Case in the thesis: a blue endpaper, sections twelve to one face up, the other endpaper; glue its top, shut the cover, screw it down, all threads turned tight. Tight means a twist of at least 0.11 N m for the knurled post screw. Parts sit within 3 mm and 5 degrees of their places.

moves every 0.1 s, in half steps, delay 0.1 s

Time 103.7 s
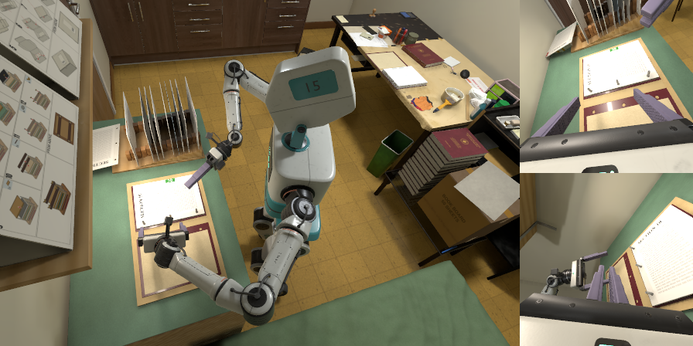C554 R450740401435534432502590543012e488685515 L431759366470571564595516527128e516696289

R441530566544530507503
R438522574541532507500
R437512581541534507500
R437502587541534507500e509452448
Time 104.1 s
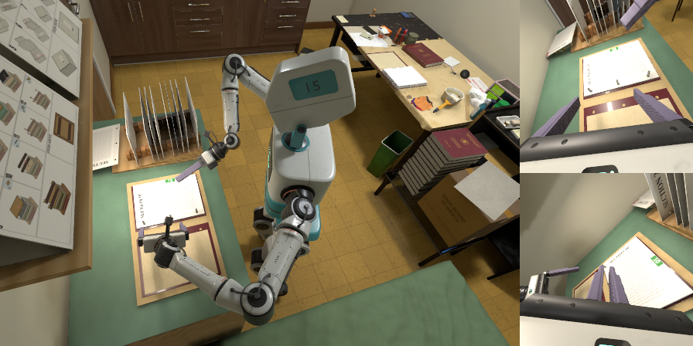C554 R438746415422549462510571570012e488670502 L431759366470571564595516527128e516696289

R440494592538536507496e511458452
R444486591535538507500e507472459
R457484578528532505500e498494476
R469486560521524504500e493508493
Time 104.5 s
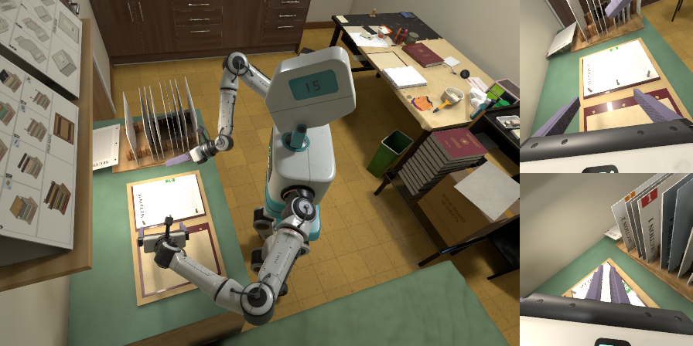C554 R425745435414551499528549582011e489662492 L431759366470571564595516527128e516696289

R485494533511514503500e493512499
hold
hold
hold
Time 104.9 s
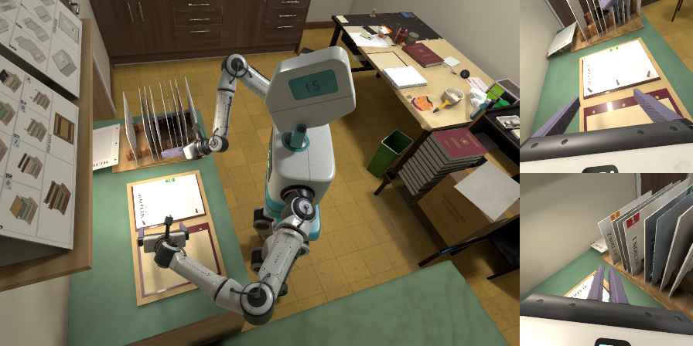C554 R420743443414548514537542583011e488664492 L431759366470571564595515527128e516696289

R500500500
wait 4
R499502501
hold
hold
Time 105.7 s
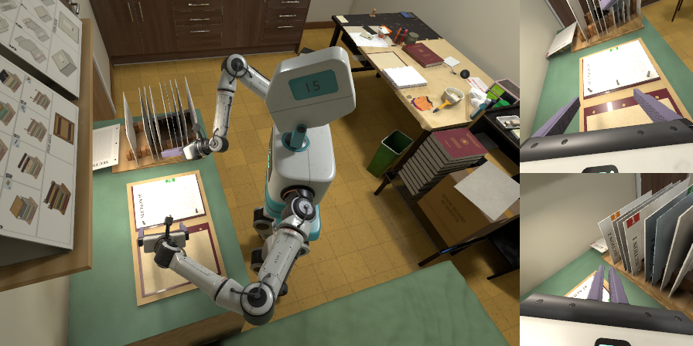C554 R420744443413548514536542583011e488664492 L431759366470571564595516527128e516696289

hold
B500500505
B500500519
R500500497 L500500497 B500500536
R500500494 L501500496 B500500551
